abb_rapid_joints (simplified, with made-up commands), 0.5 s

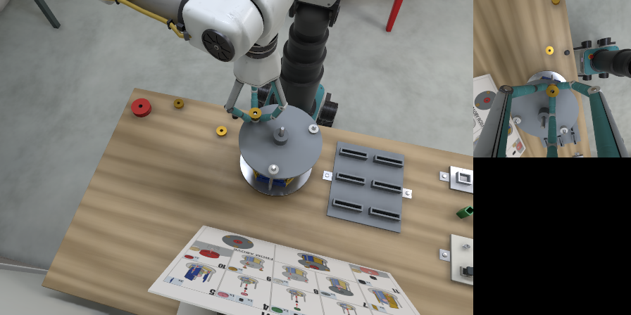R joints 104 33 -91 111 -82 91 116, 429 -33 148, 0 0 -100, -79 62 0, 22, tips 0 -17 198, 16 8 199, -14 9 199. Torso joints 290. Camera 782 75 738, -37 -17 -91, -35 94 -3
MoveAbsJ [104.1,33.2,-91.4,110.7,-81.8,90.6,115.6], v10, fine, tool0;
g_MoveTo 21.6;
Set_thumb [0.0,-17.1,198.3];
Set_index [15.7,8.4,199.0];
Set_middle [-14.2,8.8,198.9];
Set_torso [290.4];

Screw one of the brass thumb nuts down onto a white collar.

MoveAbsJ [106.6,33.1,-94.4,110.8,-80.5,88.5,170.8], v30, fine, tool0;
g_MoveTo 6.7;
Set_thumb [0.0,-8.1,195.6];
Set_index [1.9,1.3,194.4];
Set_middle [-1.7,2.3,194.4];
